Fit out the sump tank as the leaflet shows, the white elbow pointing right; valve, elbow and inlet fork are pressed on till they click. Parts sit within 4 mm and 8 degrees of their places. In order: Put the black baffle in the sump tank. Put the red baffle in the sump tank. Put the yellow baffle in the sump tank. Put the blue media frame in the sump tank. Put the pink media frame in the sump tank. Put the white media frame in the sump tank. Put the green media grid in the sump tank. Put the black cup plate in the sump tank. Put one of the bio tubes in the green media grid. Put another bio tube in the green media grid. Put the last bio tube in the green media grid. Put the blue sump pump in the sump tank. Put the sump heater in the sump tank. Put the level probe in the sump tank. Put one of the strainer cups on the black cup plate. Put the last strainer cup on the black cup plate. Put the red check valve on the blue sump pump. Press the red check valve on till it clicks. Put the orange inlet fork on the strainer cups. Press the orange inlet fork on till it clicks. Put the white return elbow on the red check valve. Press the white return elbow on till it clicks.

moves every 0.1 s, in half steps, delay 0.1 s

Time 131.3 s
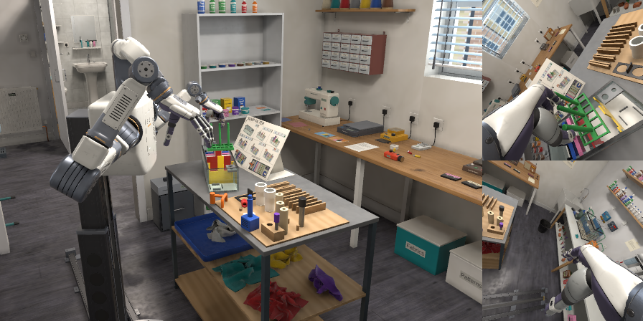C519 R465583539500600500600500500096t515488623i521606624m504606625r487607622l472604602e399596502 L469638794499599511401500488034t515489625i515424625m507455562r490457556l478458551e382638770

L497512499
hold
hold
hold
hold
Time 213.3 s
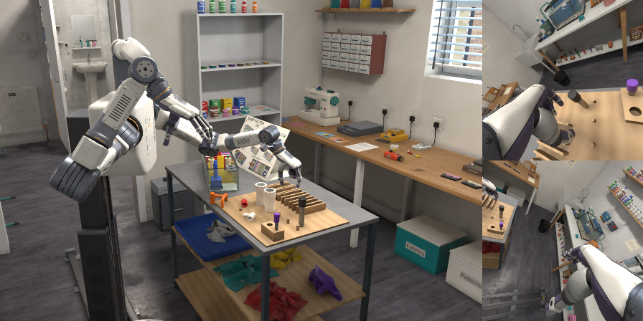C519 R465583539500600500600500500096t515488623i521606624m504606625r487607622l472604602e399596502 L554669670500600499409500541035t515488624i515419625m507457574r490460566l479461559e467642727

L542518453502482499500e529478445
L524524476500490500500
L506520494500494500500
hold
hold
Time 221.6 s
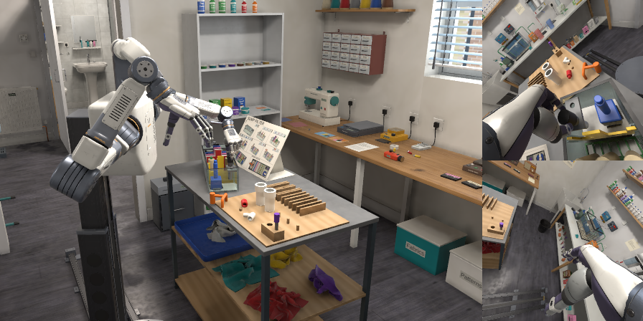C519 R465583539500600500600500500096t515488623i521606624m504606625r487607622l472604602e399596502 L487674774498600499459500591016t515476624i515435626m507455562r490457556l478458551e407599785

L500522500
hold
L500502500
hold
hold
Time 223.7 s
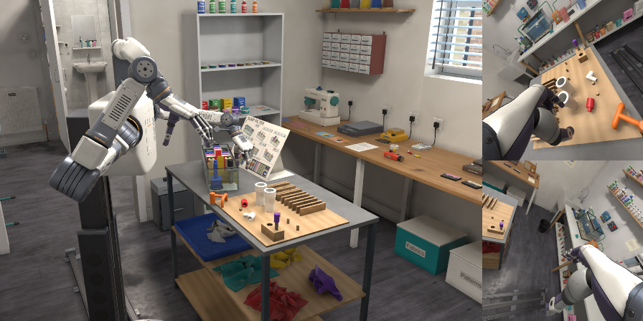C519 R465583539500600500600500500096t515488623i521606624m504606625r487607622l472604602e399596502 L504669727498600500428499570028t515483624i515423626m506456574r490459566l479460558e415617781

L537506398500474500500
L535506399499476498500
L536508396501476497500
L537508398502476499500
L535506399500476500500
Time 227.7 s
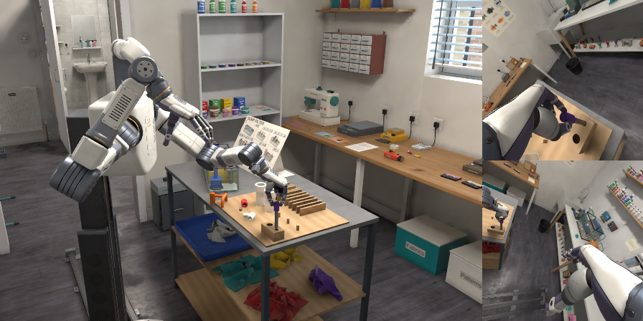C519 R465583539500600500600500500096t515488623i521606624m504606625r487607622l472604602e399596502 L536674634500600499400500501008t515471624i517440625m506456569r490460561l479460555e468648702

L488440567500510500500m500500497l500499498e505484561
L484462587501512502500t501490497i501509497m500500497r500499498l500499498e496486587
L482478602501512502500t501488497i502511496m500500497l500499498e483494598
L479488605501512502500t501487497i502513496m500499498e468502598
L479490605500514500500t501486497i502514496m500499498r499499499e460500597
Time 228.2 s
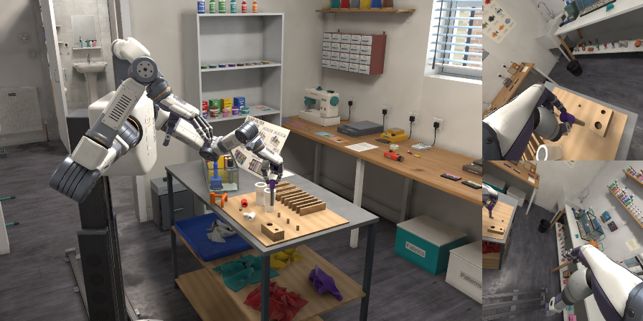C519 R465583538500600500600500500096t515488623i521606624m504606625r487607622l472604602e399596502 L533658651500600500400500509009t515472624i515440625m506456565r490460558l478459552e468645720

L479490605500514500500t500492498i501508497e455494596
L480490607500514500500i501508497r499499499
L481490605500514500500m500500501r500498499
L481490605501514502500i501508498
L481492605501514502500r500499500
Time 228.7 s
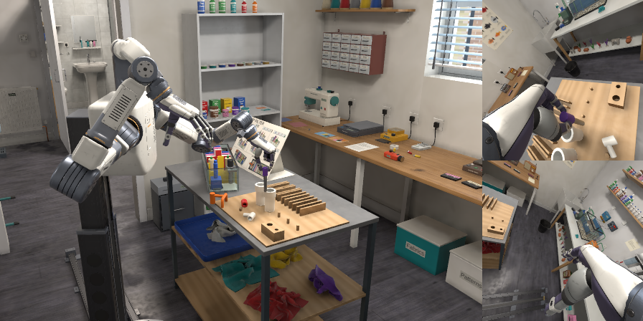C519 R465583538500600500600500500096t515488623i521606624m504606625r487607622l472604602e399596502 L527655680501600500402501522010t515472624i516440625m506455563r490458557l478458551e455643746

L479492605500512500500
L479490605500512500500
L477488606500514500500
L472490603501514502500
L467492601501514502500
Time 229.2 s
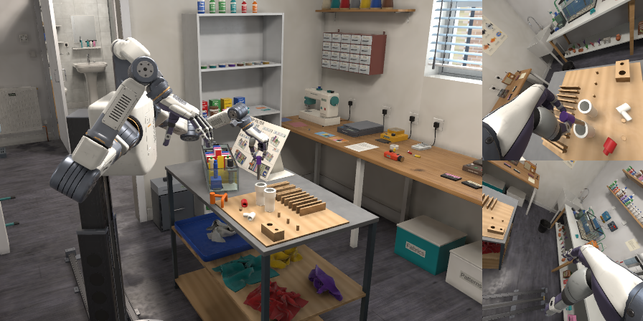C519 R465583539500600500600500500096t515488623i521606624m504606625r487607622l472604602e399596502 L521652712500600500406500535009t515471624i515439626m507455563r490457556l478458551e437634766

L461492601498514501500
L455490596498512501500
L454490580500510500500
L455492569500510500500
L461494556500510500500
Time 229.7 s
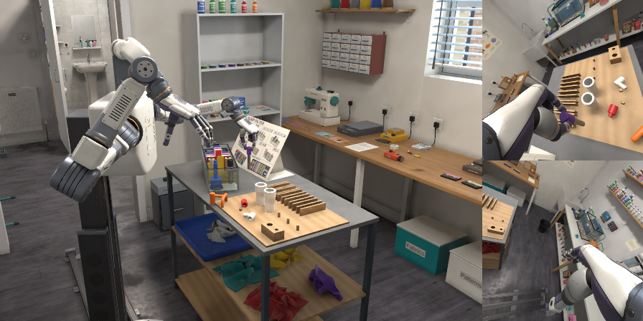C519 R465583539500600500600500500096t515488623i521606624m504606625r487607622l472604602e399596502 L511650736500600499411500545009t515471624i515439626m507455563r490457556l478458551e415618781

L470494543501508502500e460486506
L473496534501506502500e474550491
L473502534501504502500t501491498i502510497e473562488
L476498535500504500500t501493499i502509498e476538491
L473498534500504500500
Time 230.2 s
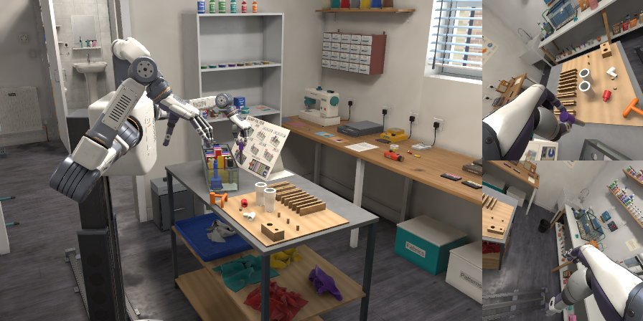C519 R465583538500600500600500500096t515488623i521606624m504606625r487607622l472604602e399596502 L502648749500600500415500552009t515471624i515439626m507455563r490457556l478458551e404616782

L463506543501506502500
L454516554501508502500t501492498
L460530546500508500500t501491498
L472540532500506500500t501489497i501510496
L486534517t501491498i500509497m500500499
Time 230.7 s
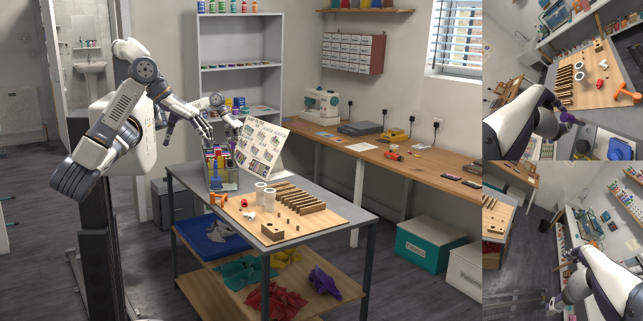C519 R465583538500600500600500500096t515488623i521606624m504606625r487607622l472604602e399596502 L492650761500600499418500557010t515472624i516440626m507455563r490457556l478458551e395627778

L495524506t501492498i500507497
L500514500
Li501508498m500500501
hold
hold
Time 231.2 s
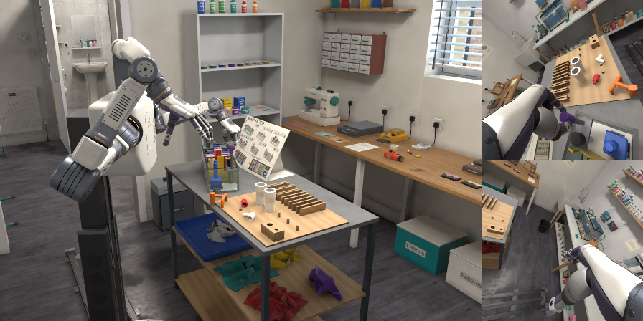C519 R465583538500600500600500500096t515488623i521606624m504606625r487607622l472604602e399596502 L489657764500600499419500558010t515472624i515439625m507455563r490457556l478458551e393631776

hold
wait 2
L500502500
L500504500
L500506500
L500506500
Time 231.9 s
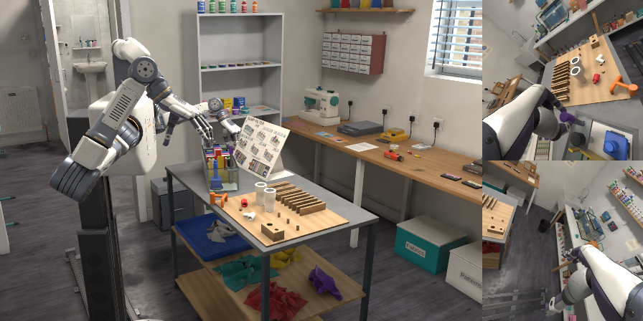C519 R465583538500600500600500500096t515488623i521606624m504606625r487607622l472604602e399596502 L489658764500600500419500558009t515472624i515439626m507455564r490457556l478458551e393631776

L500506500
L500508500
L500510500
L499510498
hold
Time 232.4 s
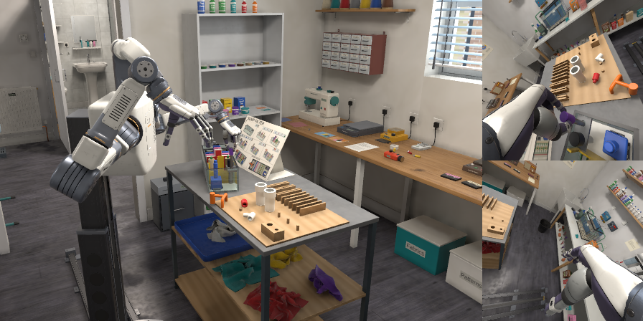C519 R465583539500600500600500500096t515488623i521606624m504606625r487607622l472604602e399596502 L489660764500600500419500558009t515472624i515439626m507455564r490457556l478458551e393631776

L500502500
hold
hold
L500516500
L500532500501500502500
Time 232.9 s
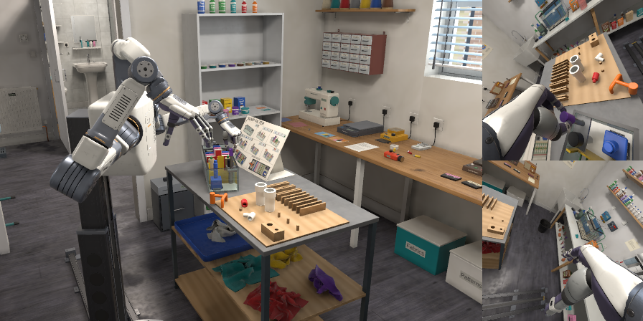C519 R465583539500600500600500500096t515488623i521606624m504606625r487607622l472604602e399596502 L489661764500600500419500558009t515472624i515439626m507455564r490457556l478458551e393632776

L500540500
L500542500
L500542500
L500540500
L500532500502500499500
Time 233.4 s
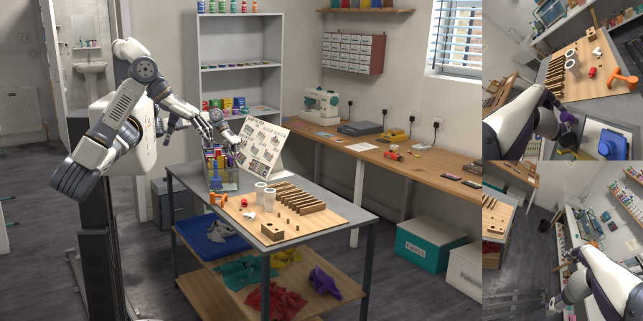C519 R465583539500600500600500500096t515488623i521606624m504606625r487607622l472604602e399596502 L489672764499600500419499559009t515472624i515439626m507455564r490457556l478458551e392635774

L500524500t499493498
L500518500
L500516500
hold
hold
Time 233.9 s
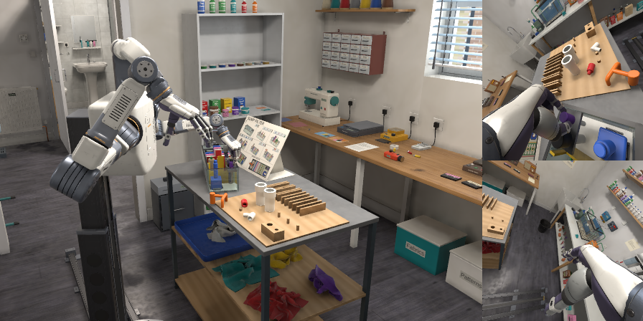C519 R465583538500600500600500500096t515488623i521606624m504606625r487607622l472604602e399596502 L489678764499600500419499558010t514472624i515439626m507455564r490457556l478458551e391637773

L500500500
hold
hold
L500496500t501496499i501504499
L500492500t500499500i500501500
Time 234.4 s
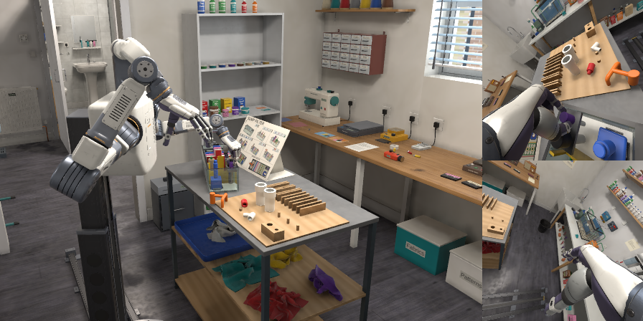C519 R465583538500600500600500500096t515488623i521606624m504606625r487607622l472604602e399596502 L489678764499600501419499558010t514472624i515439626m507455564r490457556l478458551e391637772

L500482500t500502500i500498500
L501470497t500504500i499496500
L509452489500496500500t500510500i499487499m500500502r500501502l500501501
L519444473500490500500t501521500i500476499m500502504r500502504l500501504e516474516
L538468448500482500500t500524500i500473499m500503505r500501503l500501503
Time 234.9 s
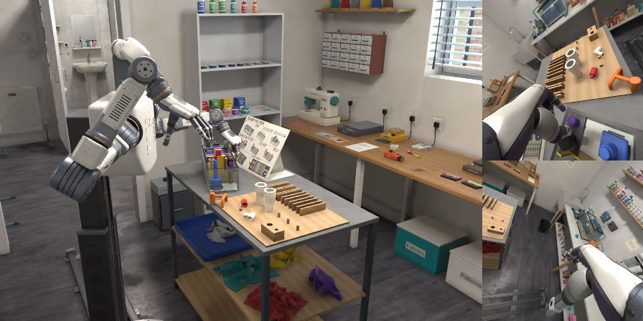C519 R465583539500600500600500500096t515488623i521606624m504606625r487607622l472604602e399596502 L490671763499600500418499558017t514477624i515434626m507455564r490457557l478459551e392635774

L554500426500474500500t500516500i500482500m500501507r500501507l501501505
L560514418499470498500i500492500m500499506r500501505l500500503
L559518416499468498500r500501505l500500503e559524487
L559518416497468499500l500500502e568548470
L561518415499470498500m500500501e574560455
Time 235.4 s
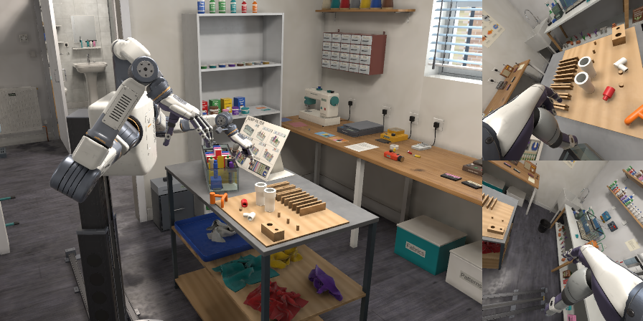C519 R465583539500600500600500500096t515488623i521606624m504606625r487607622l472604602e399596502 L503670744499600501407499537052t515499624i515407625m507456573r490460565l478460557e404634775

L561516415499470498500e577564444
L559516416499470498500
L557518421499472498500l501501501
L549522430500474500500
L531530452500482500500
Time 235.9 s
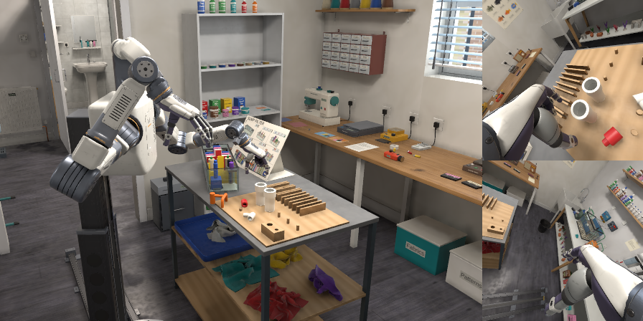C519 R465583538500600500600500500096t515488623i521606624m504606625r487607622l472604602e399596502 L521675720500600499400500507052t515499624i515407625m507456574r490460566l479461559e424650760

L512532479
L503522497
hold
hold
hold
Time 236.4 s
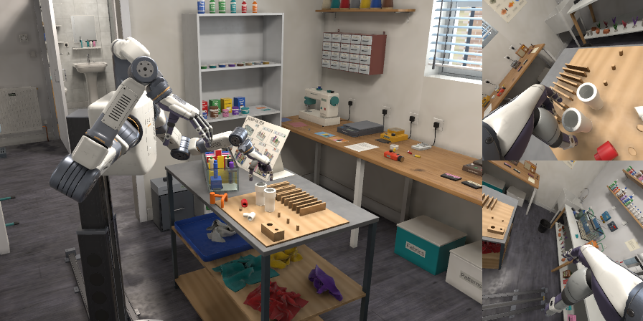C519 R465583539500600500600500500096t515488623i521606624m504606625r487607622l472604602e399596502 L524680715500600499400500502052t515499624i515407625m507456574r490460566l479461560e429655753

hold
L498518501500498500500t500496500i500505500
L499534503
L499536503t500496500i500505500
L501528502t500496500i500505500
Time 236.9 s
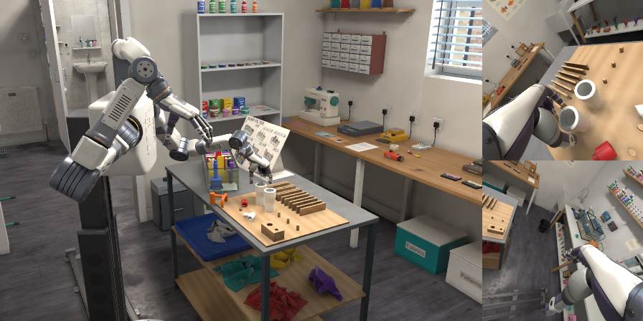C519 R465583538500600500600500500096t515488623i521606624m504606625r487607622l472604602e399596502 L524685715500600499400500501047t515496624i515412625m507456574r490460566l479461560e428656752

L500516500t500496500i500505500
Lt500496500i500505500
Lt500496500i500505500
Lt500496500i500505500
Lt500496500i500505500
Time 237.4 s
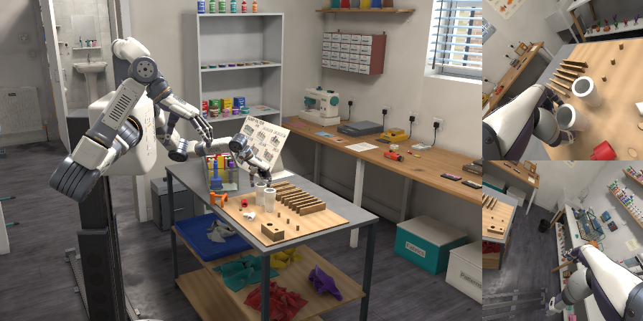C519 R465583538500600500600500500096t515488623i521606624m504606625r487607622l472604602e399596502 L524688715500600499400500501039t515491624i515418625m507456574r490460566l479461560e427657752

Lt500496500i500505500
Li500501500
L500498500t501497500i501504500
L499488503t501490499i501511498m500500498r500500498l500500498
L499476509t501484498i502517497m500500497r500500497
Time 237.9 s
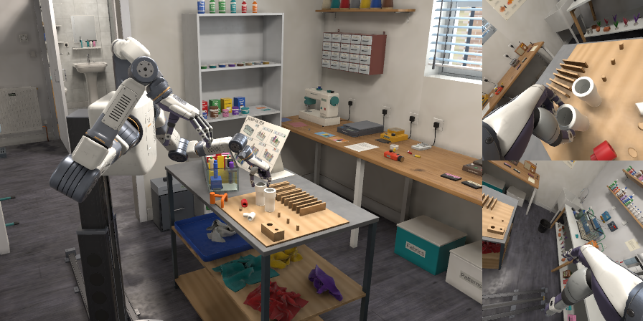C519 R465583539500600500600500500096t515488623i521606624m504606625r487607622l472604602e399596502 L524688715500600499400500501034t515488625i515422626m507456574r490460566l479461560e427657752

L495462525500496500500t501483498i502517497m500500497l501500497
L491454543500490500500t501481497i502518497m500500497r500500497
L484456568500486500500m500500497r500500497l501499497
L480460588500484500500m500500497r500500497
L478466597500482500500m500500497r500500497l500500498
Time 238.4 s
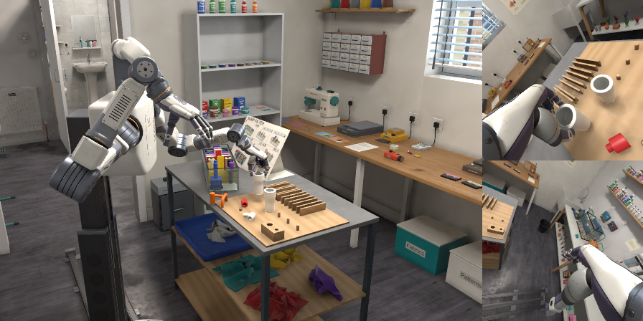C519 R465583538500600500600500500096t515488623i521606624m504606625r487607622l472604602e399596502 L522678725500600500400500494031t515486624i516424625m507456569r490460562l479461556e425652758

L478472602500480500500m500500497r500499497l500500498
L477474600500480500500
L478472602501480502500m500500497r500499498l500499498
L478470603501480502500
L476472604500480500500
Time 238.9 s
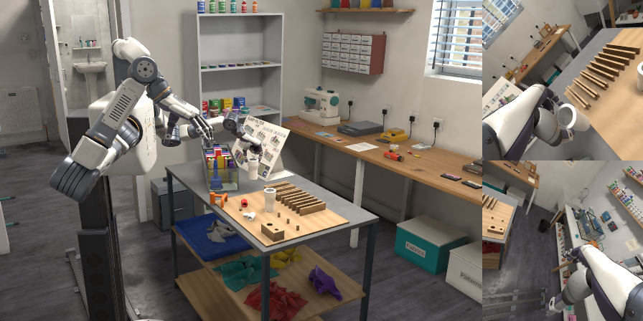C519 R465583538500600500600500500096t515488623i521606624m504606625r487607622l472604602e399596502 L515669755500600499403500474031t515486624i515424625m507456564r490459558l479460552e415643768

L476472602500480500500m500499499r499499499l500499499
L477472600502480499500
L478472602503480501500
L478472602501480502500r500499499
L476472602500480500500
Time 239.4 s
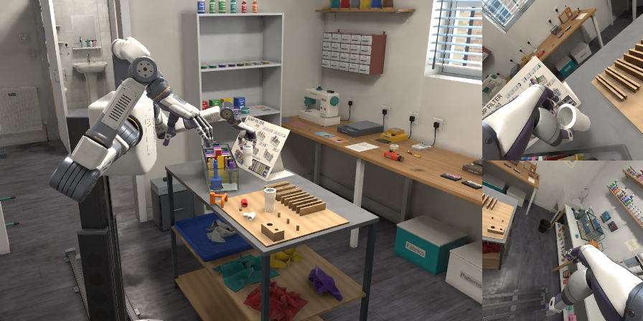C519 R465583539500600500600500500096t515488623i521606624m504606625r487607622l472604602e399596502 L509661783500600500410500457032t515486624i515424625m507455563r490458557l478459551e407635774

L471472601500480500500
L468472598500480500500
L466472597503480501500
L459472595503480501500
L451472591502480499500
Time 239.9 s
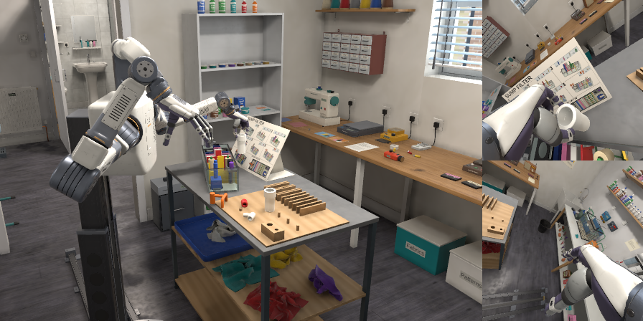C519 R465583539500600500600500500096t515488623i521606624m504606625r487607622l472604602e399596502 L501654808500600499419500442032t515486624i515424625m507455563r490458556l478459551e404630777

L446472588500480500500
L441472584501480502500
L438474581503480501500
L437480579502480499500
L441496571500482500500
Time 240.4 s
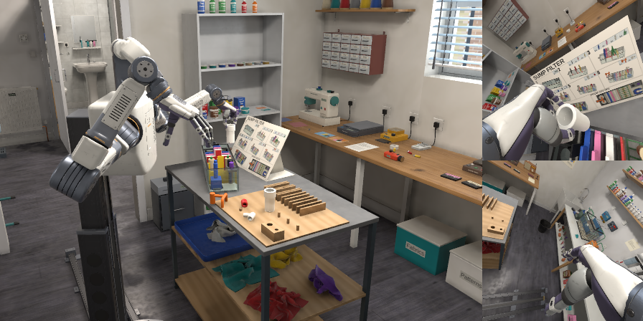C519 R465583539500600500600500500096t515488623i521606624m504606625r487607622l472604602e399596502 L484646834500600500432500426032t515486624i515424625m507455563r490458556l478459551e401627778

L448514561501486502500
L462532546501490502500
L474546531500492500500
L486550515
L494548506503498501500
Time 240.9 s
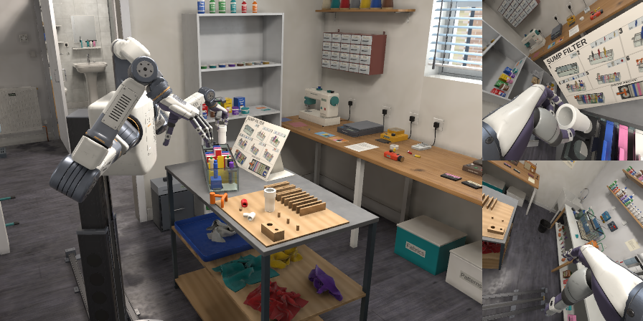C519 R465583539500600500600500500096t515488623i521606624m504606625r487607622l472604602e399596502 L473653847500600499441499419032t515486624i515424625m507455563r490458556l478459551e399629778

L498536501e492510496
L500522500
L500510500
hold
hold
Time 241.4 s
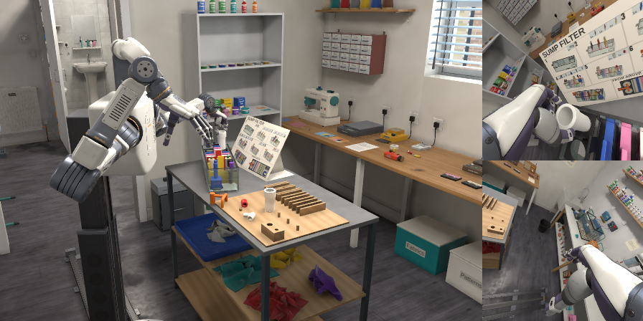C519 R465583539500600500600500500096t515488623i521606624m504606625r487607622l472604602e399596502 L473661848499600500441500419032t515486624i515424625m507455563r490458556l478459551e398632776

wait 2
L500500500
L500502500
L498504501
L499504503498500501500
L499506503
L500508500
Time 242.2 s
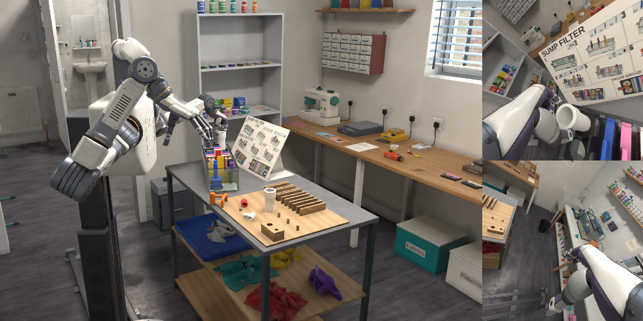C519 R465583539500600500600500500096t515488623i521606624m504606625r487607622l472604602e399596502 L473661848499600499441499419032t515486624i515424625m507455563r490458556l478459551e398632776

L499510498
L500510500
L500508500
hold
hold
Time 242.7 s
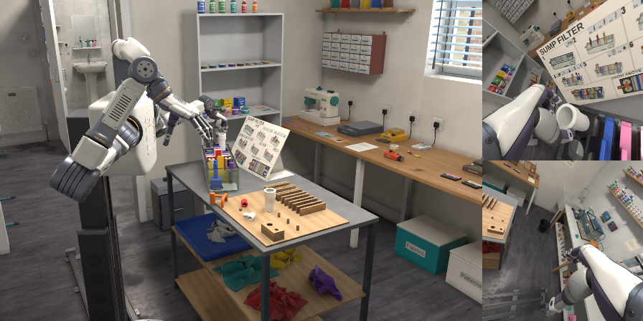C519 R465583539500600500600500500096t515488623i521606624m504606625r487607622l472604602e399596502 L472664848499600499441499419032t515486624i515424625m507455563r490458556l478459551e398633776

hold
L498518501
L498538501
L500550500
L501550502
L501542502
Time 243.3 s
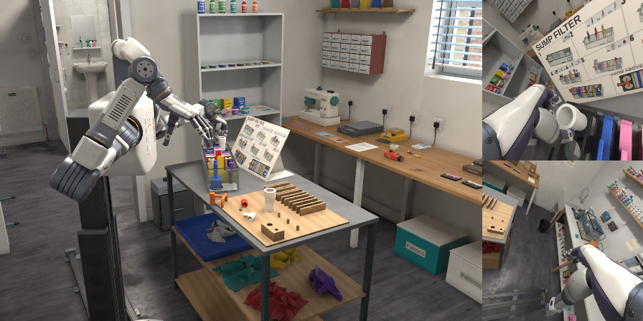C519 R465583538500600500600500500096t515488623i521606624m504606625r487607622l472604602e399596502 L472671848499600499441499419032t515486624i515424625m507455563r490458556l478459551e398635774

L500530500
L499524498
L499520498
L500512500
hold
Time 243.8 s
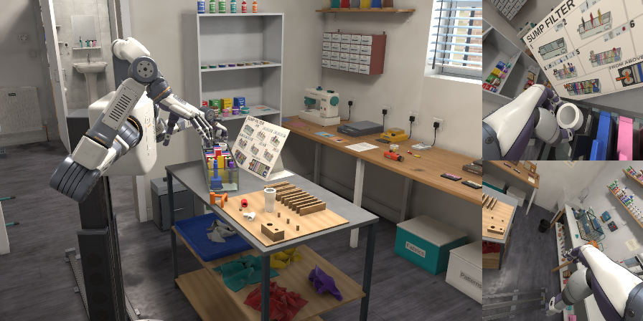C519 R465583538500600500600500500096t515488623i521606624m504606625r487607622l472604602e399596502 L472679848499600499441499419030t515485624i515425625m507455563r490458556l478459551e399638773

hold
hold
L501506502t501492499i501509498
L503506501t500499500i500500501
L503504503t500502500i500498500
L503502503t500504500i500496500
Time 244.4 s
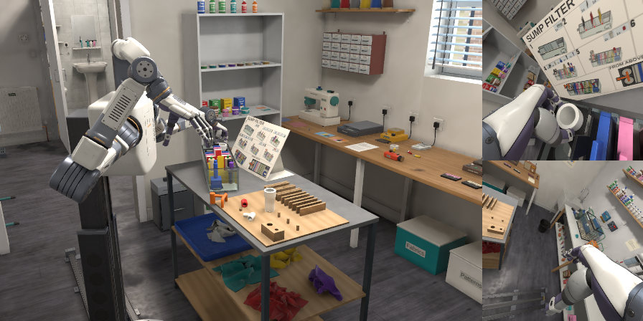C519 R465583538500600500600500500096t515488623i521606624m504606625r487607622l472604602e399596502 L473679848499600499441499419031t515486624i515425625m507455563r490458556l478459551e399638773

L503496501t500509500i500488499m500501503r500501502l500501501
L503488501t501516500i500484500m500500506r500503503l501503503
L500472500t501516500i500488500m500500506r500501506l501502505
L501456496t500510499m500500506r500501504l500501503
L507440481500504500500t500499500m500501505r500500503l500500502
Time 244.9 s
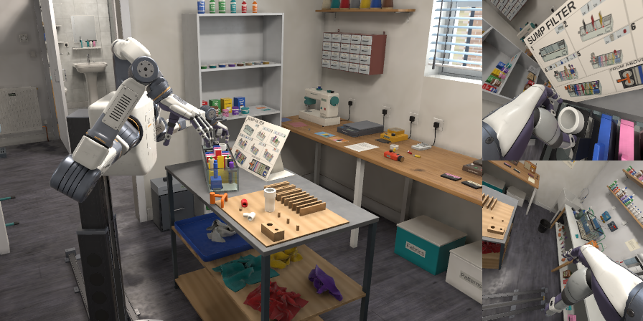C519 R465583539500600500600500500096t515488623i521606624m504606625r487607622l472604602e399596502 L473678849499600499441499419051t515499624i515410626m507456567r490460559l479461553e399637774

L515434462498508501500t500495500m500501504r500500502l500500502
L527458433498514501500r500500502
L538490408500520500500r500500502l501500502e482518489
L541508397500522500500r500500502l501500502e482522485
L541508397500524500500r500500502e489522485
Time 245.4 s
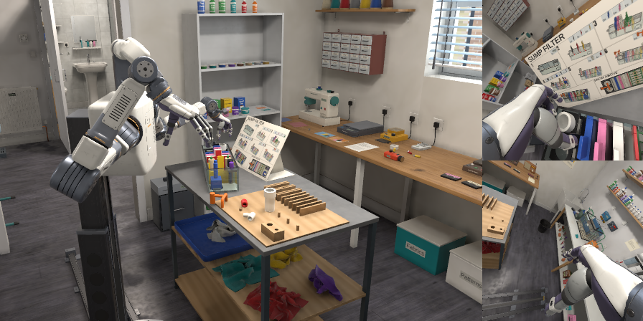C519 R465583538500600500600500500096t515488623i521606624m504606625r487607622l472604602e399596502 L479665835499600499433499425052t515499624i515408625m507457574r490460564l478461557e396637773

L542508396497524499500e494520487
L542508394497522499500l500500501
L541506397500522500500
L541506399500522500500
L541506399497522499500
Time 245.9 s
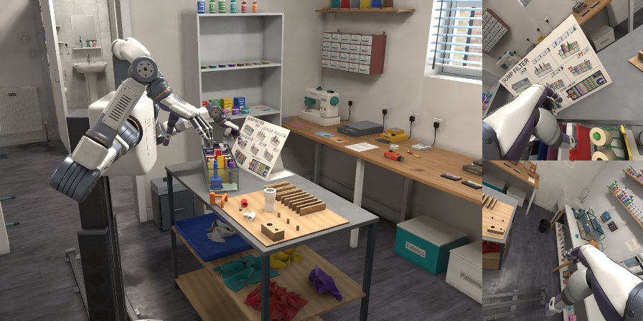C519 R465583539500600500600500500096t515488623i521606624m504606625r487607622l472604602e399596502 L490667806499600500419499442052t515499624i515408625m507457574r490460566l479461559e395642770

L542506396497524499500
L542508396498524501500
L541508397500522500500
L541506397500522500500
L541506397498522501500
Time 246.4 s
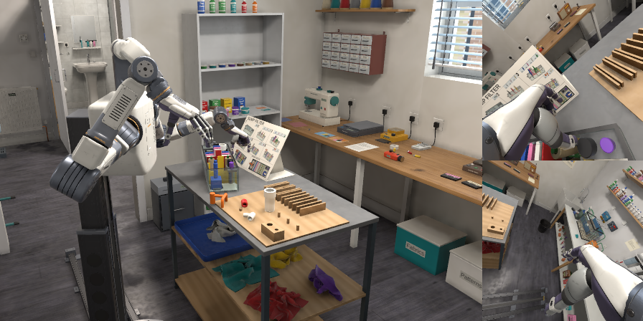C519 R465583539500600500600500500096t515488623i521606624m504606625r487607622l472604602e399596502 L501668778499600500408499460052t515499624i515408625m507457574r490460566l479461560e400644769

L541506399497522499500
L541506399499522498500
L542506396499522498500
L542506396500522500500
L541506397498522501500
